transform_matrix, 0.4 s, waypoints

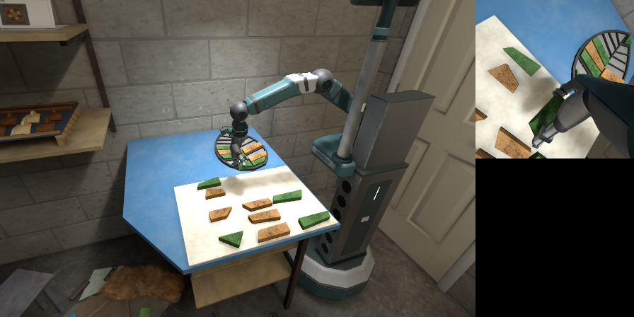R 46 618 122, -60 -7 -80, 80 2 -60, 93, tips 15 -10 124, 21 95 127, 4 102 125. Base. Camera -756 914 711, 79 -28 -54, -32 -95 2
matrix: -0.056 0.796 -0.602 0.046 0.997 0.016 -0.072 0.618 -0.048 -0.605 -0.795 0.122; gripper: 0.093; thumb: 0.015 -0.010 0.124; index: 0.021 0.095 0.127; middle: 0.004 0.102 0.125
base: 0.000 0.000 0.000

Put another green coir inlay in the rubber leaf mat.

matrix: 0.497 0.678 -0.541 0.092 0.832 -0.549 0.077 0.615 -0.245 -0.489 -0.838 0.111; gripper: 0.079; thumb: 0.014 0.002 0.127; index: 0.020 0.096 0.126; middle: 0.005 0.093 0.125
base: 0.000 0.000 -0.001
